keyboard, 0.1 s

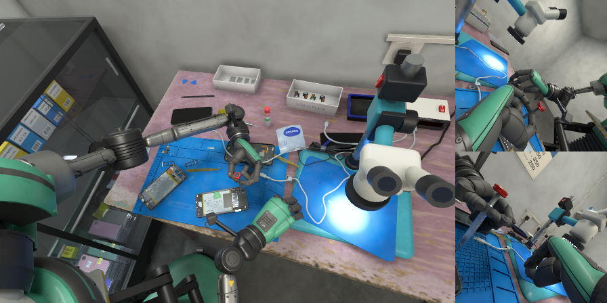R 61 646 215, 49 79 37, 56 -61 56, 0, tips 13 40 123, 21 48 125, 4 50 125, -12 51 122, -28 53 109. L -64 604 265, -46 14 -88, -89 -2 46, 0, tips 18 -37 106, 19 -54 108, 6 -46 62, -10 -43 56, -22 -42 51. Camera 694, -13 84 52, 99 15 0

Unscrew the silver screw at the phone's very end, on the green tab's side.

L> f1
